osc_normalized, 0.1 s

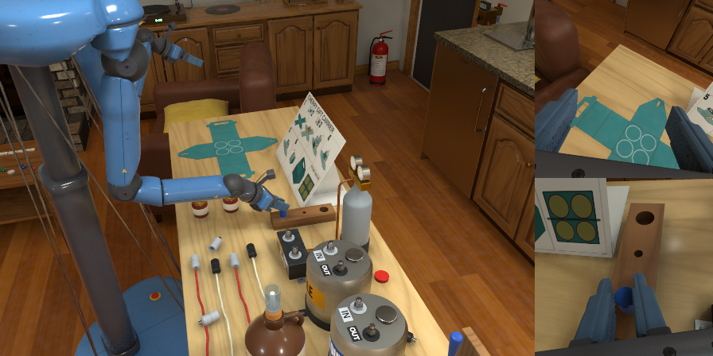R 474 -294 81, 76 -6 -64, -8 -100 0, 22. L 510 373 394, 82 5 -57, 6 -100 -1, 94. Base. Camera -236 -1357 1051, 44 71 -56, 83 -55 -5

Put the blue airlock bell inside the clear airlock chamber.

[-0.001, -0.004, 0.066, 0.001, 0.007, -0.001, 0.59, 0.000, 0.000, 0.000, 0.000, 0.000, 0.000, -1.00, 0.000, 0.000, 0.000]
